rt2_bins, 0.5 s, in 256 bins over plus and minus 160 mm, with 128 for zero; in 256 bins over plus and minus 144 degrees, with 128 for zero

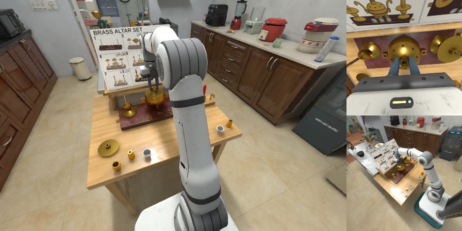R 634 -37 158, 0 0 -100, -3 -100 0, 26. Base. Head -23 43. Camera 0 118 549, 67 -29 -68, -39 -92 0

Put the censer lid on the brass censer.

0 128 128 127 128 128 128 163 128 128 128 128 128
